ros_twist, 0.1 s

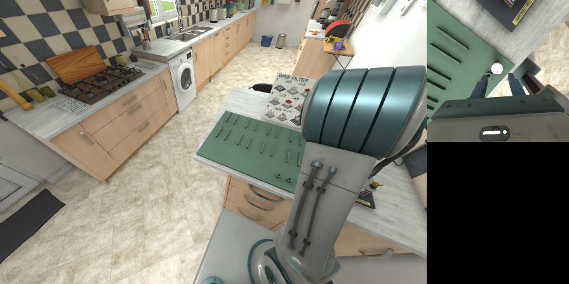R 425 -73 121, 0 0 -100, -75 -66 0, 46. Base. Camera -7 183 668, 59 27 -76, 42 -91 0

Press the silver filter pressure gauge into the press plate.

twist: {linear: {x: 0.002, y: 0.001, z: -0.009}, angular: {x: 0.00, y: 0.00, z: 0.00}}
gripper: {position: 0.046}
cmd_vel: {linear: {x: 0.000, y: 0.000}, angular: {z: 0.00}}
